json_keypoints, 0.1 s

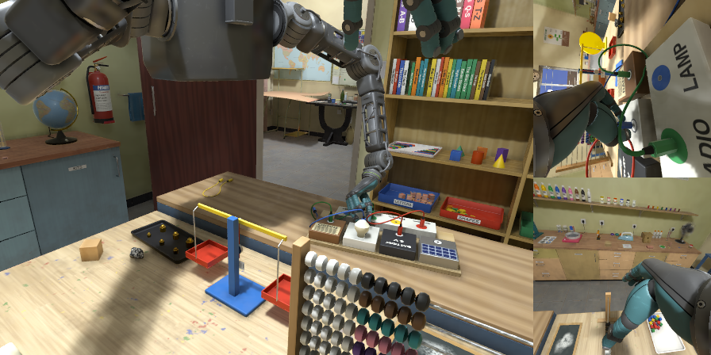R 616 -205 565, 10 44 -89, 98 -19 1, 96, tips 15 -12 123, 21 106 124, 4 106 125, -13 107 122. L 307 333 70, 59 -34 -73, 48 88 -1, 7, tips 15 -31 124, 15 -63 125, 6 -44 71, -10 -41 62. Base. Camera 801 -549 539, -69 64 -33, 68 74 2
{"right": {"points": [604.3, -257.4, 672.3, 559.1, -194.1, 564.1, 673.0, -216.1, 565.8], "thumb": [14.9, -12.0, 123.1], "index": [21.1, 105.6, 124.2], "middle": [3.9, 106.3, 125.3], "ring": [-12.6, 106.7, 121.6]}, "left": {"points": [236.3, 373.2, 157.6, 313.6, 344.8, 69.3, 300.6, 321.0, 69.7], "thumb": [14.7, -31.5, 124.0], "index": [15.5, -63.2, 125.3], "middle": [6.1, -44.1, 70.7], "ring": [-10.0, -40.5, 62.1]}, "base": [0.0, 0.0, 0.000]}

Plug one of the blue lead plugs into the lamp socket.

{"right": {"points": [604.4, -257.2, 672.7, 559.2, -193.8, 564.5, 673.1, -215.8, 566.2]}, "left": {"points": [236.9, 369.7, 174.0, 315.7, 343.8, 85.8, 299.8, 314.9, 86.2], "thumb": [15.0, -27.7, 124.3], "index": [14.8, -65.7, 125.4], "middle": [6.1, -44.0, 72.5], "ring": [-10.1, -40.0, 65.8]}, "base": [0.1, -0.1, 0.000]}
